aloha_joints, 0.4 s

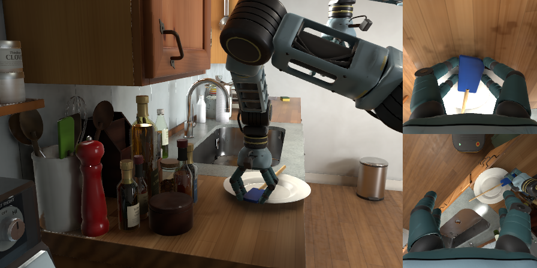R joints 135 9 -101 77 133 -97 -24, 412 15 355, 0 0 -100, 0 100 0, 112, tips 19 -66 131, 19 66 131, -19 66 131, -19 -66 131. L joints -51 134 28 113 105 -52 -93, 433 262 38, 1 -1 -100, 77 64 0, 39, tips 19 30 130, 19 -26 129, -19 -30 131, -19 29 131. Torso joints 803. Camera -243 803 397, 85 -48 -22, -49 -87 0
[-0.886, 2.336, 0.488, 1.981, 1.835, -0.907, -1.619, 0.35, 0.019, 0.030, 0.130, 0.019, -0.026, 0.129, -0.019, -0.030, 0.131, -0.019, 0.029, 0.131, 2.350, 0.161, -1.769, 1.352, 2.329, -1.693, -0.412, 1.00, 0.019, -0.066, 0.131, 0.019, 0.066, 0.131, -0.019, 0.066, 0.131, -0.019, -0.066, 0.131, 0.803]

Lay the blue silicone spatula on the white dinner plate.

[-0.886, 2.333, 0.488, 1.978, 1.835, -0.906, -1.623, 0.22, 0.019, 0.028, 0.130, 0.019, -0.022, 0.129, -0.019, -0.022, 0.129, -0.019, 0.023, 0.130, 2.349, 0.161, -1.769, 1.352, 2.329, -1.693, -0.412, 1.00, 0.019, -0.066, 0.131, 0.019, 0.066, 0.131, -0.019, 0.066, 0.131, -0.019, -0.066, 0.131, 0.803]
